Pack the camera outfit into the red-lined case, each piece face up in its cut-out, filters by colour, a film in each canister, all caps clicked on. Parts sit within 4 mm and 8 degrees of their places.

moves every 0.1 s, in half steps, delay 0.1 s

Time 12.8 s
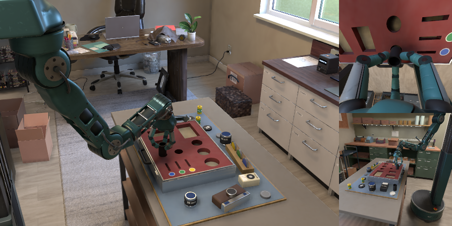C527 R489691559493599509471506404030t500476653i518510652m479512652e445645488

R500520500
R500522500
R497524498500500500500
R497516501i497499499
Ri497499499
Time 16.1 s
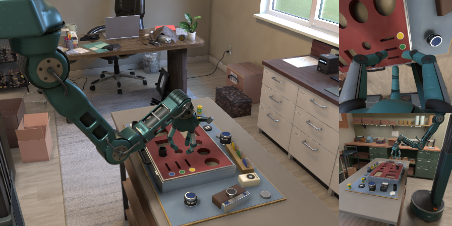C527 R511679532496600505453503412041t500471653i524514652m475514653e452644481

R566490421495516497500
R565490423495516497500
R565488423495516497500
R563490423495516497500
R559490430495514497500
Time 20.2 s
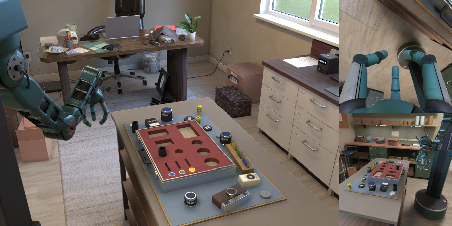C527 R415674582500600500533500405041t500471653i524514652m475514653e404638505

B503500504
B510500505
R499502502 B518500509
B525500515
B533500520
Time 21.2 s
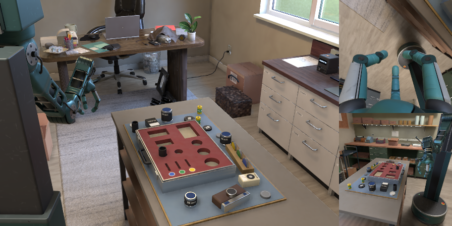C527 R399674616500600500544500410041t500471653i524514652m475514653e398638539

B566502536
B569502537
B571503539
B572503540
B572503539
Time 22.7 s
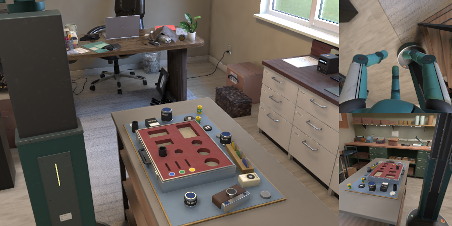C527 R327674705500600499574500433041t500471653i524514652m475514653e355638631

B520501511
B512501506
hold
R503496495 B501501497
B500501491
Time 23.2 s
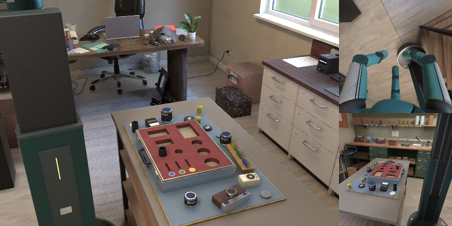C527 R320674711500600499576500435041t500471653i524514652m475514653e350638639

B501501484
B503501477
B504500470
R501502503 B504500463
R502500501 B504500457
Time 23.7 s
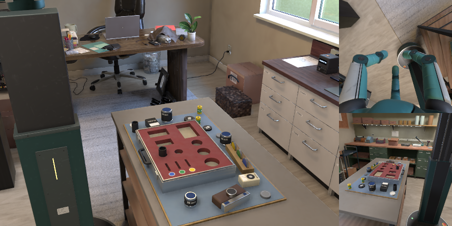C527 R331674715500600500570500429041t500471653i524514652m475514653e354638641

B505500452
R503498499 B506500447
B506500442
B507500437
B507500432
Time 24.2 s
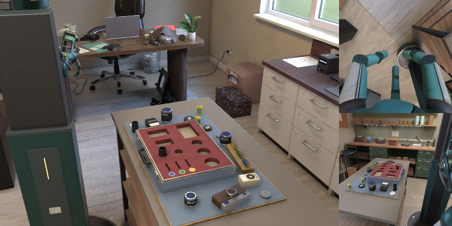C527 R360674723500600500555500417041t500471653i524514652m475514653e366638646

B508500428
B508500424
R499504502500502500500 B509500417
R492514514 B509500413
B509500414
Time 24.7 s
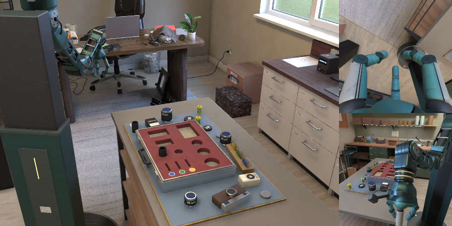C527 R402672720499600501530501405041t500471653i524514652m475514653e385637649

B509500414
B510500413
B509500411
B509500411
B509500412
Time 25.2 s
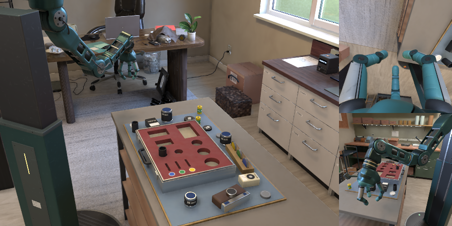C527 R446674711500600500499500400041t500471653i524514652m475514653e407636646

B509500413
B509500415
B509500417
B509500420
B509501422
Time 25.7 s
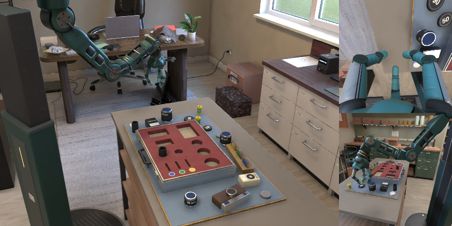C527 R484674686500600500468500405041t500471653i524514652m475514653e426637636

B509500424
B509500424
B508499430
B507499438
B506500446
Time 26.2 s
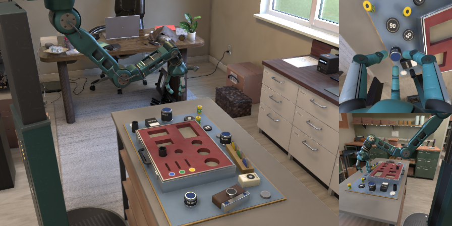C527 R510675657499600500445500417041t500471653i524514652m475514653e439638623

R488494500 B505500452
B504500458
B504500464
B504500470
R516506482 B503500476
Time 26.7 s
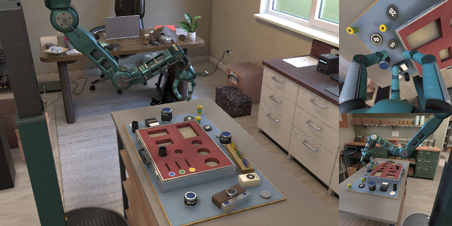C527 R518674638500600500432500427041t500471653i524514652m475514653e446638610

B502500483
R492496514498498499500 B501500491
hold
hold
hold
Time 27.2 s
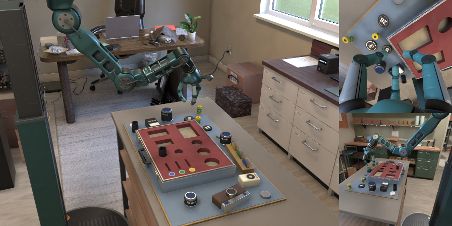C527 R522674631500600500429500429041t500471653i524514652m475514653e449638606

hold
hold
hold
hold
hold
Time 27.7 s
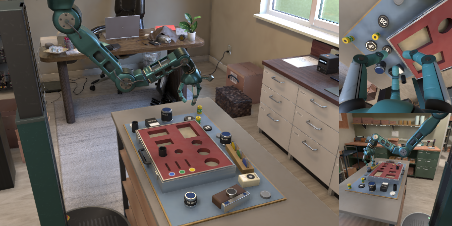C527 R522674630500600500429500429041t500471653i524514652m475514653e449638607

hold
hold
R506508506500502500500
R509520517500504500500
R515536533500506500500
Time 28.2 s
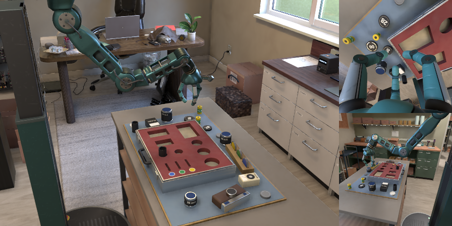C527 R523676632499600500428500430041t500471653i524514652m475514653e449637607

R525550543500510500500
R533560553500512500500
R535566554501512498500
R531564549501512498500
R525558541499510497500
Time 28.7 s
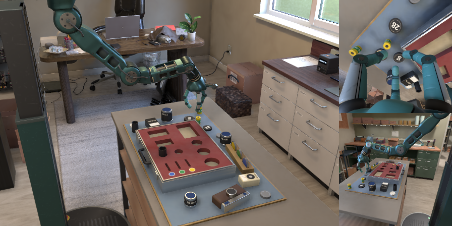C527 R530690644499600500422499437041t500471653i524514652m475514653e453633613

R517542529499506497500
R509526517501504498500
R503512507
R502504501
hold
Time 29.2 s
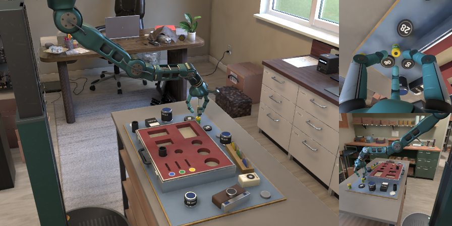C527 R533699649499600500420500441041t500471653i524514652m475514653e459626618

hold
hold
R502512497t500501500m501500500
R503524495498498499500
R502526497
R500524500
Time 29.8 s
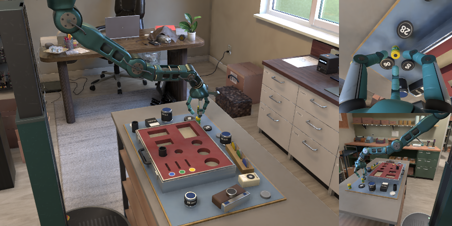C527 R534702648500600500420500440040t500471653i524514652m475514653e460624618

R500520500
R500514500
R500510500
hold
hold
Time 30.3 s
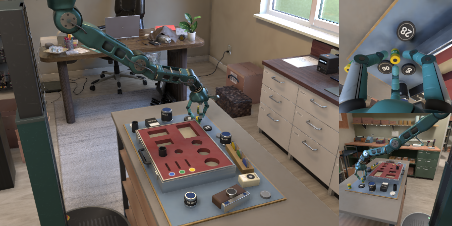C527 R534706648500600500420500440040t500472653i524514652m476514653e463621619

hold
hold
Rt500506500i496498500m504497500
hold
Rt500506500m504497500
Rt500506500i496498500m505497500
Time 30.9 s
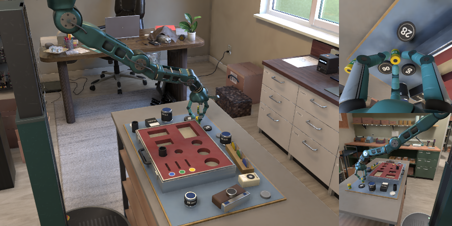C527 R534706648500600500420500440032t500477653i521512652m479512653e463621619

Ri496498500
Ri496498500m504498500
Rt500503499i497498499m504498499
Rt500504498i497498498m505497498
Rt500505498i496498498
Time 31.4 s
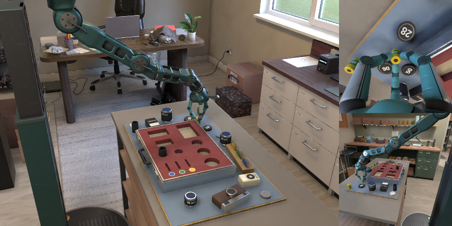C527 R534706648500600500420500440023t500481653i517510652m483510653e463621619

Ri497498499
hold
Rm505497498
hold
R500492500t500503499i498499499m504498498
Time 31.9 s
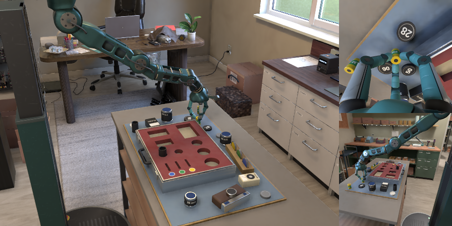C527 R534706648500600500420500440021t500482652i517510652m483510653e463621619

R500480500t500502499
R497460493m503499499
R494436487i499499499m502499499
R487422476i498499499m503499499
R477418460t500503499i497498499m504498498
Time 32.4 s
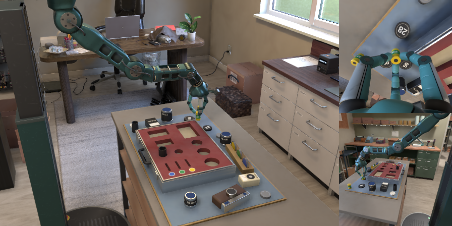C527 R533695646500600500420500440022t500482652i518510652m483510653e457628617

R470426442500500500500t500504499i496498499m505497498
R463444426m506497498
R457464416
R454480409i497498499m504498498
R452492406t500503499i498499499
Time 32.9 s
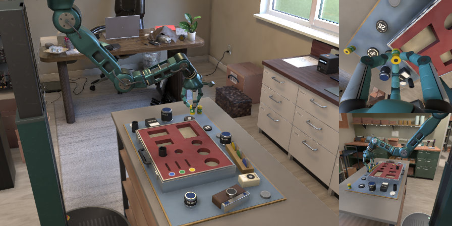C527 R523680628501600500420501440021t500482653i517510652m483510653e447639607

R452496406499498502500t500502499m503499499
R452498406i499499499
R452498406m502499499
R452498406t500502499
R452498406i499500500m502499499
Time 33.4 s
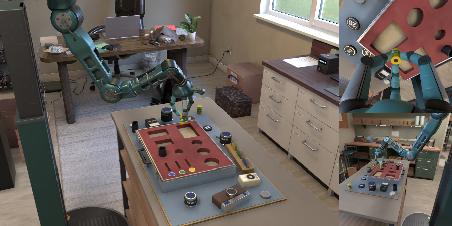C527 R510679602501600500421501439022t500482653i518510652m483510653e436646596

R452498406
R452498406i498499499m503499499
R453498408500498500500m503499499
R451500407m503499499
R455502412
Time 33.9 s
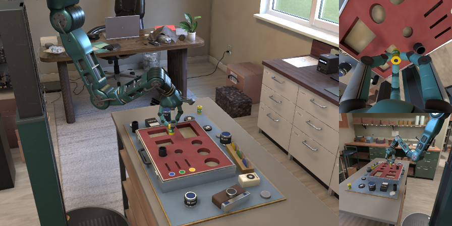C527 R497679577501600500421501439022t500482653i518510652m483510653e427649588

R460506422t500503499i497499499m504499498
R470510442m504498498
R479510462m504498498
R489506479m504499499
R495502492499500502500m504499499
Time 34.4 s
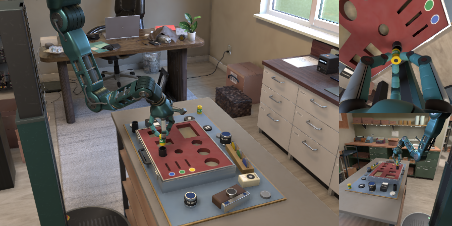C527 R489680560501600500421501439022t500482653i517510652m483510652e423649582

R500500500m504499499
hold
Rm504499498
Rt500502499m504499498
Ri498499500m503499499
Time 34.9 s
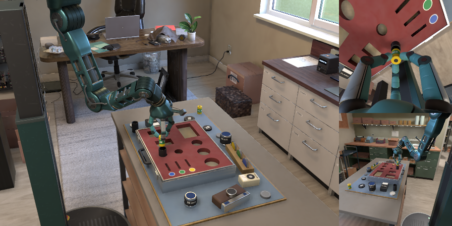C527 R488681560500600500421500438022t500482653i517510652m483510652e423649582

Rm503499499
Rt500503499i497498499m504499499
Rm504499499
Rt500502499i498499499m504499499
R500502500m503499499
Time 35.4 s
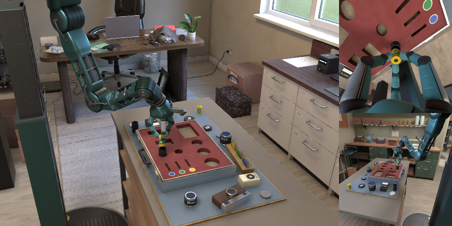C527 R488681560500600500421500438022t500482653i517510652m483510653e423649582

R500506500i499500499m503499499
R502510501m502499499
R503510499501498498500t500501500
R503508499t500502499i497499499m504499498
R500508500t500504499i496498499m505498498
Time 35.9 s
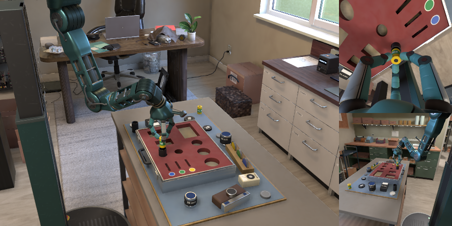C527 R489683560501600500422501438022t500482653i518510652m483510653e423650582

R500508500m505498498
R500510500i495498498m505498498
R500514500i496499499m505498499
R500520500t500502499i497499499m504499499
R500522500i498499499m503499499
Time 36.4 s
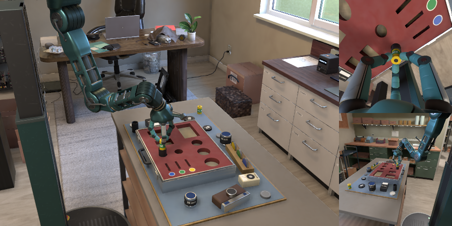C527 R489686560501600500422501438021t500483653i517510652m483510653e422650582

R499522502t500501499i498500499m503499499
R499522502m502499499
R499524502i499500500
R500518500
R500508500t500502499i497499499m503499498
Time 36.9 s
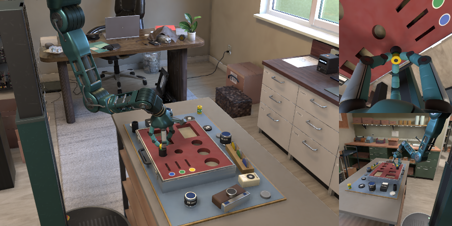C527 R489692560501600500422501438022t500482653i518510652m483510653e421650583

Rt500503499m504499498
R500500500
Rt500504499i495498498m505498498
Ri495498498m506498498
Ri495498498m505498498
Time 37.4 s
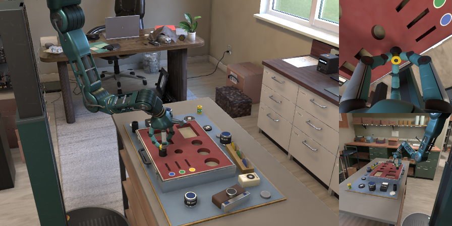C527 R489693560501600500422501438021t500483653i517510652m483510652e420651583

Rt500502499i498499499m503499499
Rt500500499i501500500m499500500
Rt500499500
Rt500498500i502501500m498501500
Rt500497500i502501500m498501500
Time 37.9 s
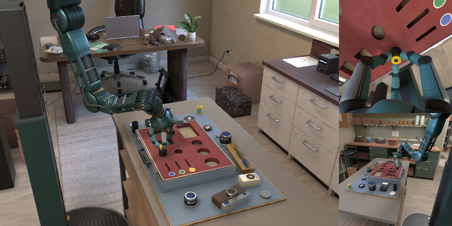C527 R489693560501600500422501438024t500481653i519511652m482510652e420651583

Rt500497500i503502500m497502500
Rt500495500
Ri501501500
hold
hold
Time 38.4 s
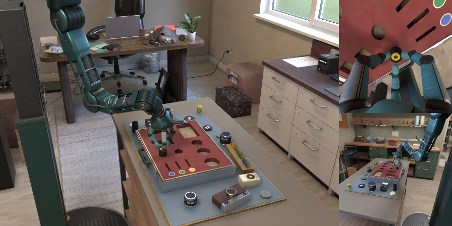C527 R489693560501600500422501438032t500476653i521512652m479512652e420651583

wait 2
R501490494500502500500t500495500i505503500m495503500
R507478485t500489500i510506500m490506500
R513462466500506500500t500487500i512507500m489507500
R520452451499510502500
R528448435499512502500
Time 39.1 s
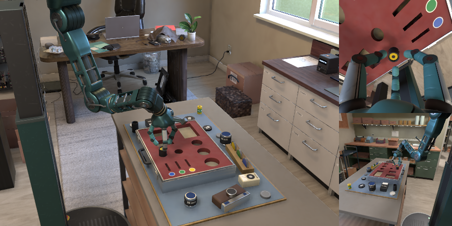C527 R490688556501600500420501440050t500466653i529517652m471517653e423649581

R532448424500512500500
R534450417500514500500
R535452416500516500500
R535452416500516500500
R535452416500514500500
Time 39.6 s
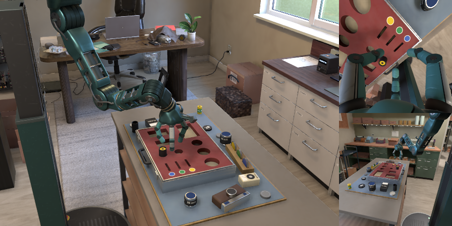C527 R500673534501600500413501451060t500462653i534519652m467519653e438637563

R535452416497514501500
R535452416497514501500
R534454417500514500500
R534454420500514500500
R531458425498514499500
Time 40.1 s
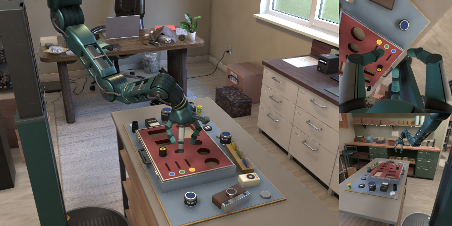C527 R508662513500600500407500462060t500462653i534519652m467519653e447622550

R527464437498512499500
R518474455498508499500
R511484474498504499500
R504494489
hold
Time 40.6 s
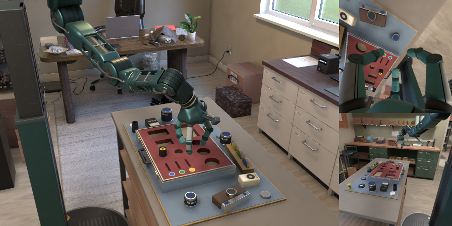C527 R514653498500600500404500471060t500462653i534519652m467519653e452603540

hold
hold
hold
hold
R499506502e500506500
R499516502e500516500
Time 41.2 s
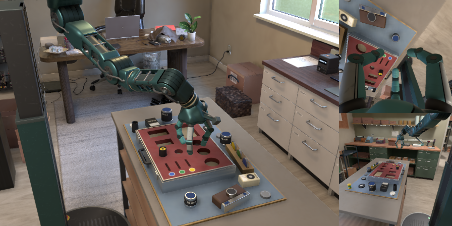C527 R515653498500600500404500471060t500462653i534519652m467519653e452603540

R500528500e500528500
R500538500e500538500
R500548500e500542500
R500548500e500540500
R500542500e500540500
